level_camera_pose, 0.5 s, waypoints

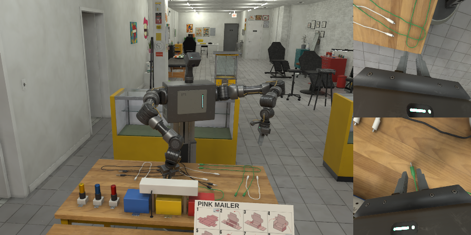R -58 891 1594, -19 93 30, 84 -1 54, 24. L 557 739 1817, -14 99 1, 9 0 100, 23. Base. Camera 943, 0 30 96, 100 0 0
R485723649481593530584499554024 L639685704486599501509500600023 B500500500

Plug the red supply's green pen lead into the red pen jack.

R486731648477591535584500555024
